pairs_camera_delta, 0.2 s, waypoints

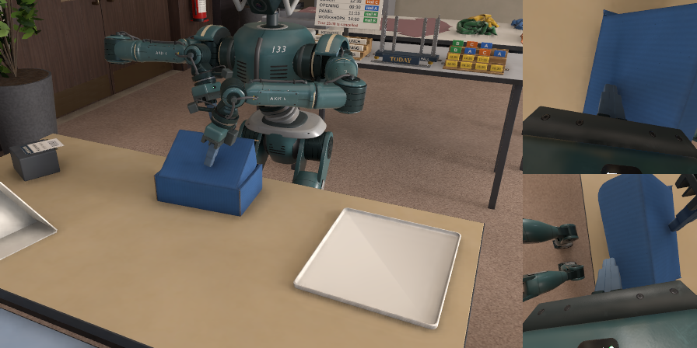R -131 -146 1509, 26 96 15, -32 23 -92, 0. L -139 -35 1371, -33 80 50, 33 -40 85, 0. Base. Camera 709, -1 -89 -45

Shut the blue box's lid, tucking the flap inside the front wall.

R: position x=-1 y=+1 z=-1 | L: position x=+0 y=+2 z=+1 rotation rx=+0.1 ry=+0.1 rz=+0.0 grip=+1 | base forward=+0 left=+0 turn_left=+0.0
